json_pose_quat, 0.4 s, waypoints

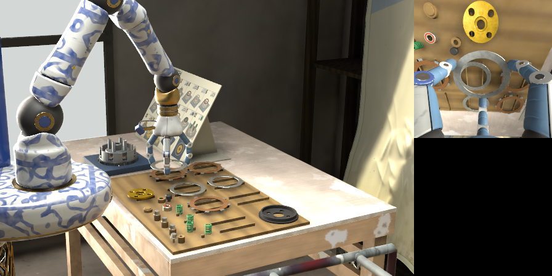R 407 184 96, 1 0 -100, 22 98 0, 102, tips 0 -61 147, 49 28 146, -51 29 147. Base. Camera 144 -1590 708, 20 94 -29, 98 -21 1
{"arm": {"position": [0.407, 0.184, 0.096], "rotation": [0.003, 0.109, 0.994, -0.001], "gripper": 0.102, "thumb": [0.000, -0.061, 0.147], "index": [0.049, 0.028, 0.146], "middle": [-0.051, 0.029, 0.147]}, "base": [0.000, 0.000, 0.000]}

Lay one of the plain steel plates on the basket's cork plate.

{"arm": {"position": [0.364, 0.277, 0.112], "rotation": [0.001, 0.108, 0.994, 0.001], "gripper": 0.087, "thumb": [0.000, -0.058, 0.147], "index": [0.045, 0.025, 0.146], "middle": [-0.047, 0.026, 0.147]}}
